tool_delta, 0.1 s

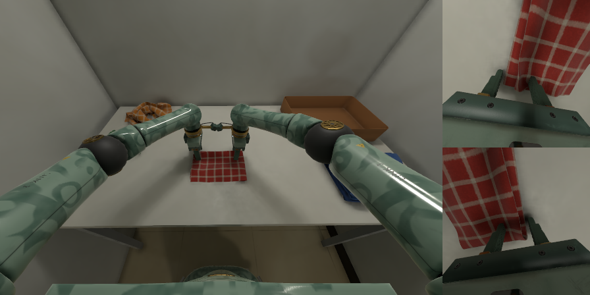R 66 536 437, -6 100 -5, -2 5 100, 49. L -104 536 437, 6 100 -4, 0 -4 -100, 55. Base. Head 0 49. Camera 554, 0 75 66, 100 0 0

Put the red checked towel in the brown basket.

R500500503 L500499504 B500500500
